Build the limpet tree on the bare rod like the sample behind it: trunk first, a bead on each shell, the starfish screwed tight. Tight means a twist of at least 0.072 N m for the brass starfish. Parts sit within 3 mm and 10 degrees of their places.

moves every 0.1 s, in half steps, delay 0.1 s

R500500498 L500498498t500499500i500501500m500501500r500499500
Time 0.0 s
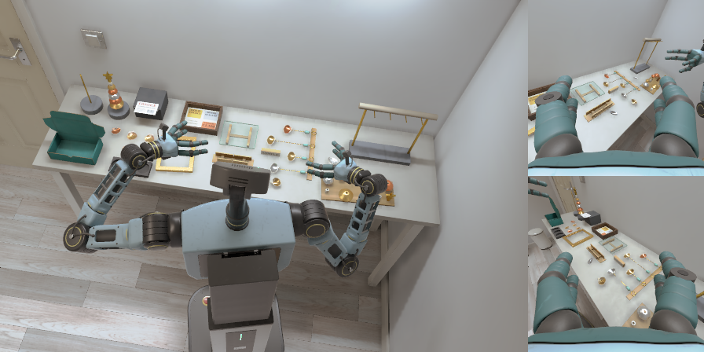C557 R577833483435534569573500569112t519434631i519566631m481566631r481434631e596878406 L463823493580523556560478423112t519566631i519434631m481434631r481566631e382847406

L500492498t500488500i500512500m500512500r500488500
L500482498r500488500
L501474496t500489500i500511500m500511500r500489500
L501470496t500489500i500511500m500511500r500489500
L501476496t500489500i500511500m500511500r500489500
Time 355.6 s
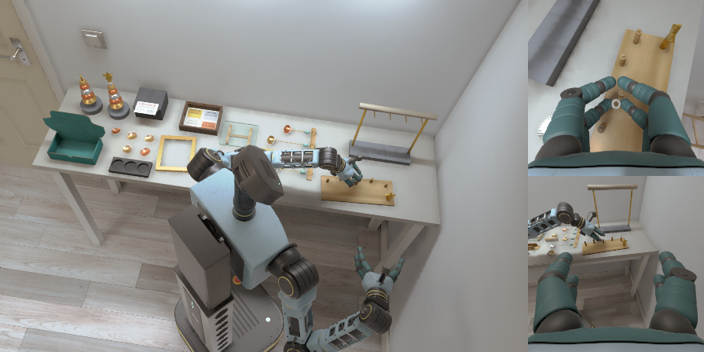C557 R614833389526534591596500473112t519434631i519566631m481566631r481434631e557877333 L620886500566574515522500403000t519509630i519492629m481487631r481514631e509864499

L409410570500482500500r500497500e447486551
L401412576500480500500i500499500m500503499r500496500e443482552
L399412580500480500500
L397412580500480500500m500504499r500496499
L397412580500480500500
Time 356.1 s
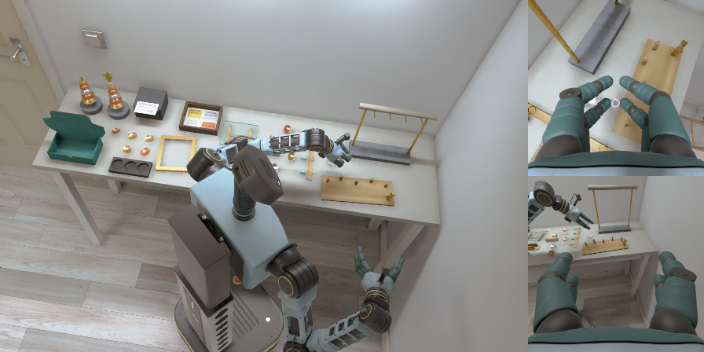C557 R614833389526534591596500473112t519434631i519566631m481566631r481434631e557877333 L604868513564574522533500406008t519512631i519488631m481486632r481513632e500861508

L394412581500480502500m500504498r500496498
L394412581500478502500m500505498
L397412580500478502500r500496498
L399414578502480500500m500505498r500495498e452462537
L404420573502482500500
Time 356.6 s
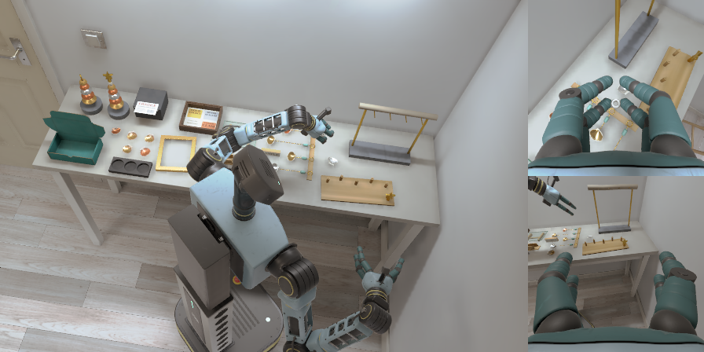C557 R614833389526534591596500473112t519434631i519566631m481566631r481434631e557877333 L584851529561574530545499411008t519512631i519488631m481486632r481513632e490857515

L421432560500484500500m500506498
L440448545500488502500r500495498
L462468527
Lm500506498r500494498
L491494504500498500500
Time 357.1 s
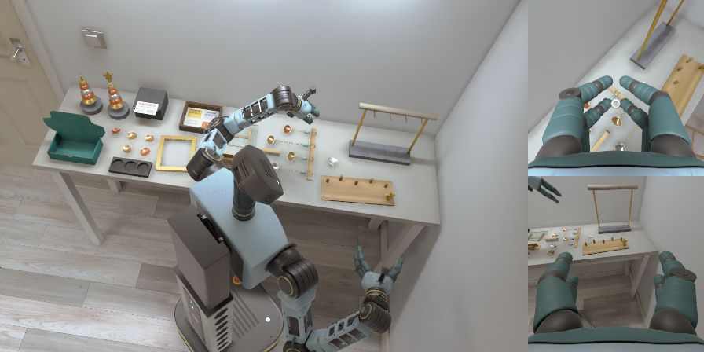C557 R614833389526534591596500473112t519434631i519566631m481566631r481434631e557877333 L569839540557574536554500416008t519512631i519488631m481487631r481513631e483851520

Lm500507498
hold
Lr500494497
Lm500507497r500493497
B499503506
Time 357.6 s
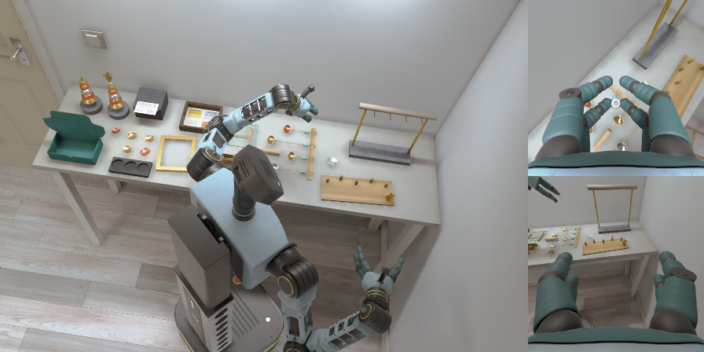C557 R614833389526534591596500473112t519434631i519566631m481566631r481434631e557877333 L569839541557574536554500416008t519512631i519488631m481487632r481513631e483851520

B497507516
B495512528
Lm500508497 B493516539
Lr500492497 B491520549
B488524558
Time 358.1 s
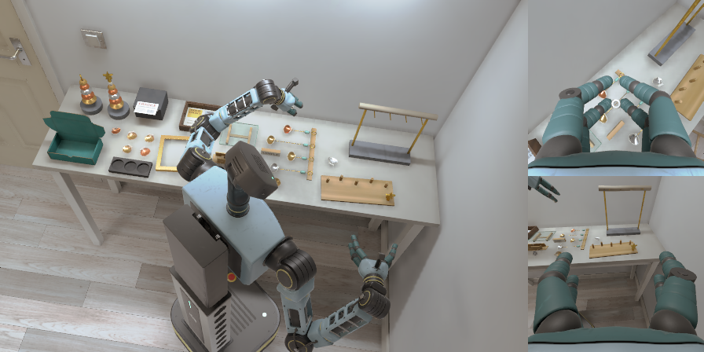C557 R610833402517534593598500482112t519434631i519566631m481566631r481434631e557877340 L551839549553574542562500421008t519512631i519488631m481487631r481513631e469851521

B487527566
B486530572
B485531576
Lm500509497r500491497 B484532579
B484532580
